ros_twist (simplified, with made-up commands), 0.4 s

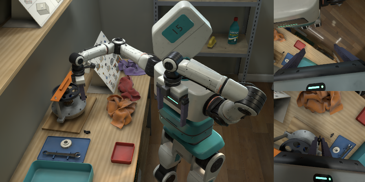R 366 -512 191, 0 0 -100, 40 92 0, 17. L 272 139 447, 0 0 -100, 0 100 0, 128. Base. Camera 951 866 1330, -46 -65 -61, -80 60 -4

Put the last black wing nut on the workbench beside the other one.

right_twist: {linear: {x: 0.021, y: 0.095, z: -0.204}, angular: {x: 0.00, y: 0.01, z: -0.70}}
right_gripper: {position: 0.012}
left_twist: {linear: {x: 0.000, y: 0.000, z: 0.000}, angular: {x: 0.00, y: 0.00, z: 0.00}}
left_gripper: {position: 0.128}
cmd_vel: {linear: {x: 0.000, y: 0.000}, angular: {z: 0.000}}
